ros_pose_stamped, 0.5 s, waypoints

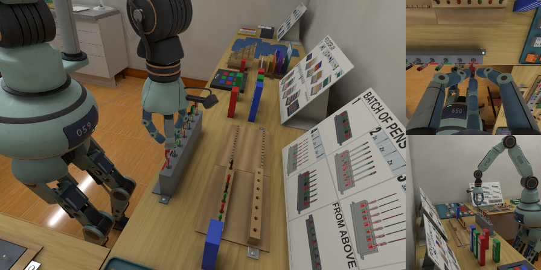R 400 -114 956, 0 0 -100, -51 -86 0, 13, tips 0 -14 147, 13 8 147, -13 7 146. Base. Camera 548 -459 1270, -15 77 -62, 97 24 6
pose: {position: {x: 0.4003, y: -0.1141, z: 0.9560}, orientation: {x: -0.965, y: 0.264, z: 0.000, w: 0.001}}
gripper: {position: 0.0133}
thumb: {thumb_x: 0.0000, thumb_y: -0.0141, thumb_z: 0.1465}
index: {index_x: 0.0133, index_y: 0.0079, index_z: 0.1470}
middle: {middle_x: -0.0127, middle_y: 0.0070, middle_z: 0.1464}
base: {forward: 0.0000, left: 0.0000, turn_left: 0.000}

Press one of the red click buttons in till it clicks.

pose: {position: {x: 0.4004, y: -0.1141, z: 0.9480}, orientation: {x: -0.965, y: 0.264, z: 0.000, w: 0.001}}
gripper: {position: 0.0180}
thumb: {thumb_x: 0.0000, thumb_y: -0.0171, thumb_z: 0.1465}
index: {index_x: 0.0145, index_y: 0.0085, index_z: 0.1472}
middle: {middle_x: -0.0144, middle_y: 0.0083, middle_z: 0.1464}
